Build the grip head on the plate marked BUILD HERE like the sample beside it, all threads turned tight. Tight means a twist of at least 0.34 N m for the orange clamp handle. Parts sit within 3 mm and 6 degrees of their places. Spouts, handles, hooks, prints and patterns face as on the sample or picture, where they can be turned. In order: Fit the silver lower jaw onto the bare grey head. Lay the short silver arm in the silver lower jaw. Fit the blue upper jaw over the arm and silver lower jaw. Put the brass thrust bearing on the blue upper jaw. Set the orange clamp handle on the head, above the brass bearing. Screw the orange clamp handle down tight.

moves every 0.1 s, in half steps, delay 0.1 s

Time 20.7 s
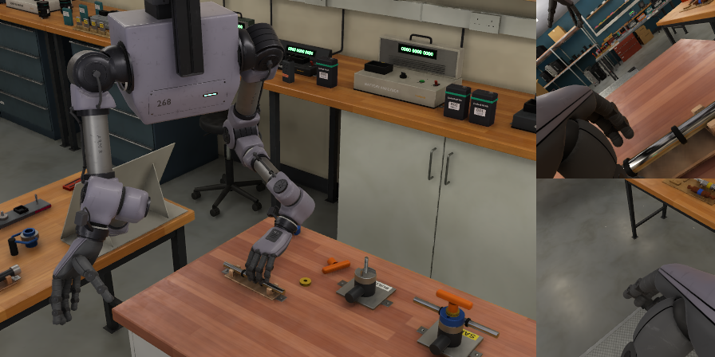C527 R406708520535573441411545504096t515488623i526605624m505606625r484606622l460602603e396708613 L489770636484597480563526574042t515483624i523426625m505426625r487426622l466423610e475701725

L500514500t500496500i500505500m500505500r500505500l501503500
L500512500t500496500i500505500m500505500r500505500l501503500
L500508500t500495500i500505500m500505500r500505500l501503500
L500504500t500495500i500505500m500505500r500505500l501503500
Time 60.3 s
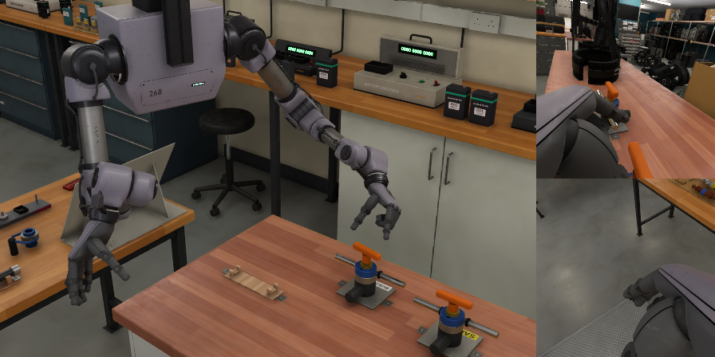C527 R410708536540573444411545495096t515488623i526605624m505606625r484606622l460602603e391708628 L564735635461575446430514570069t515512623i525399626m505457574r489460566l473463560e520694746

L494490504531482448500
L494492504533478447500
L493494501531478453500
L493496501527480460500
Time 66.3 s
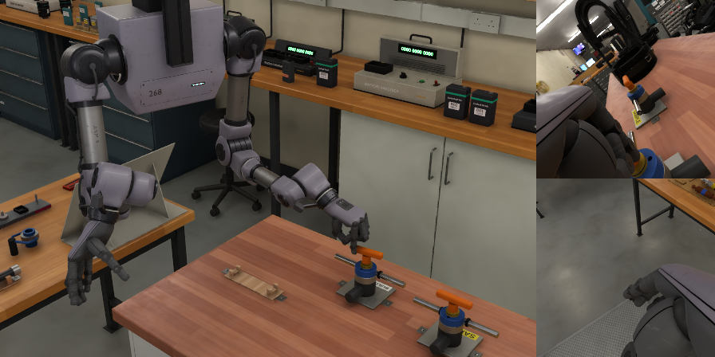C527 R410708536540573444411545495096t515488623i526605624m505606625r484606622l460602603e391708628 L553746632526594478428534561000t521457581i520455624m505456574r489460566l473462559e470711717

L570500526
L576500487
L559498454i500497501
L531498430i500496502
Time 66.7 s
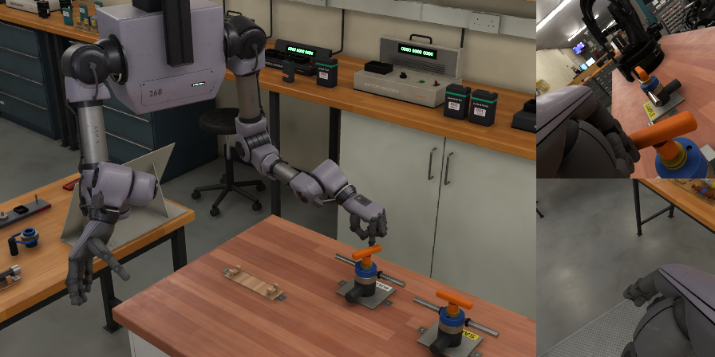C527 R410708537540573444411545495096t515488623i526605624m505606625r484606622l460602603e391708628 L567746635526594478428534561000t521457581i520456624m505456574r489460566l473462559e484711724

L495500426i500496501
L459502439i500496501
L436500463
L425502498i500494502
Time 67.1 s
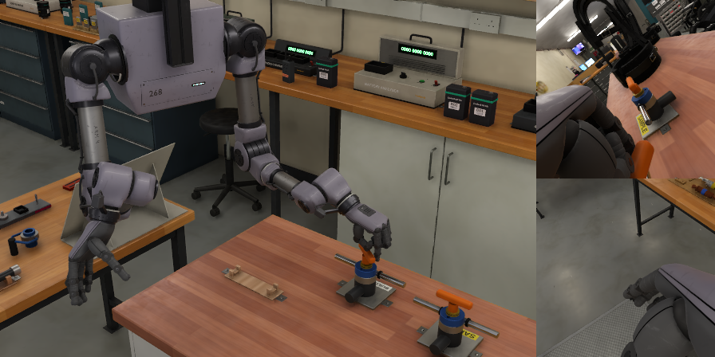C527 R410708536540573444411545495096t515488623i526605624m505606625r484606622l460602603e391708628 L564746621526594478428534561000t521456581i521451625m505456574r489460566l473462559e484712710

L433502531i500500501
L458502562i500503499
L492502574i499507498
L529502571
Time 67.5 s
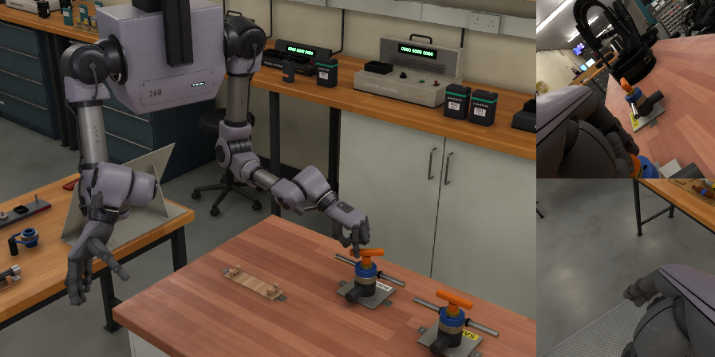C527 R410708536540573444411545495096t515488623i526605624m505606625r484606622l460602603e391708628 L552746629526594478428534561000t521456581i521451625m505456574r489460566l473462559e470711714

L556500549
L572500516
L574500482
L556498447
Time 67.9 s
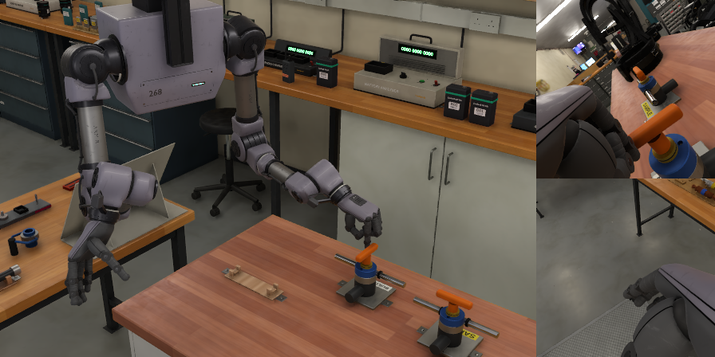C527 R410708537540573444411545495096t515488623i526605624m505606625r484606622l460602603e391708628 L564747637526594478429534561000t521456581i520455624m505456574r489460566l473462559e481711725

L523498429
L484500425i500497501
L453502443
L429502471
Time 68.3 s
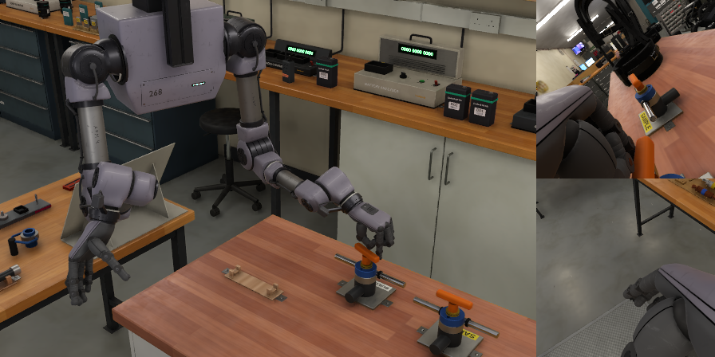C527 R410708536540573444411545495096t515488623i526605624m505606625r484606622l460602603e391708628 L567747623526594478428534561000t521456581i520454624m505456574r489460566l473462559e486712712

L428500506
L441502542i500498501
L465502565
L498502575
